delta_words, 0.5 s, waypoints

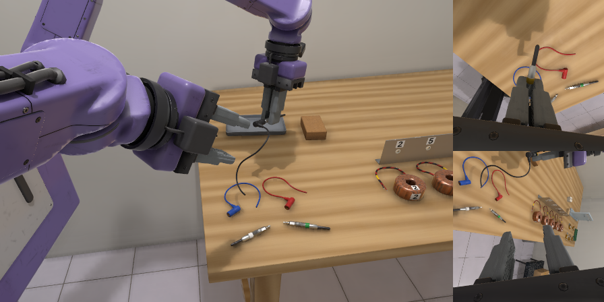R -6 232 360, 59 58 56, 42 -82 40, 40. L 80 339 606, -14 98 -12, 72 2 -69, 9. Camera 494, -2 57 82, 100 4 0

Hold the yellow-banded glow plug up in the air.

R right 10 down 14 away 11 tipaway 0 L left 13 up 41 near 47 ccw 26 tipleft 10 close 9
